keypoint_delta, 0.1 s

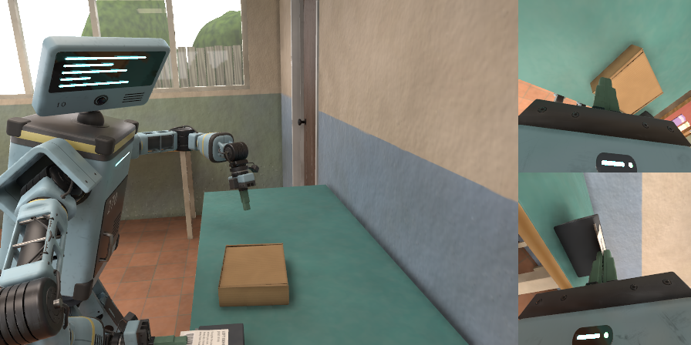R -198 615 763, 100 -1 9, -1 -100 0, 0. L -64 514 1365, 16 96 -24, 56 -29 -78, 0. Base. Camera 693, -1 27 96, 100 3 0

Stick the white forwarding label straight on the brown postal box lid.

R496499500500504500500495500 L500500500 B500500500
